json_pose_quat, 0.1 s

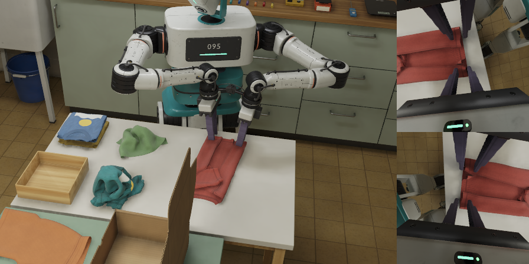R 279 -10 24, 5 11 -99, 90 -43 0, 28. L 327 87 25, -5 -11 -99, -90 43 0, 28. Base. Camera 1820 -330 1184, -79 14 -59, 14 99 3
{"right": {"position": [0.279, -0.010, 0.024], "rotation": [0.034, -0.844, -0.533, -0.052], "gripper": 0.028}, "left": {"position": [0.327, 0.087, 0.025], "rotation": [0.051, 0.535, -0.843, 0.034], "gripper": 0.028}, "base": [0.000, 0.000, 0.000]}

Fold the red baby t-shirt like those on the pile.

{"right": {"position": [0.279, -0.011, 0.023]}, "left": {"position": [0.327, 0.087, 0.023]}}
